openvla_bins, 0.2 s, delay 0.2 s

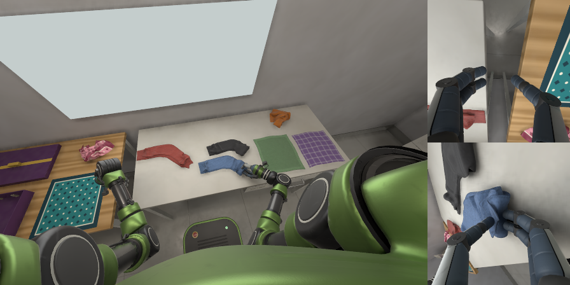R 193 172 928, -50 8 86, 60 75 28, 14, tips 0 -16 145, 12 15 147, -12 15 147. L -523 238 820, 0 54 84, -99 13 -9, 42, tips 0 30 145, 12 -29 147, -12 -29 147. Base. Head -11 57. Camera 1701, 0 -54 -84

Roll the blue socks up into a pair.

128 128 130 128 128 128 0 128 130 128 128 126 128 128 125 128 128 128 128 128 128 128 86 128 128 128 128 128 128 128 128 128 128 128 128 128 128
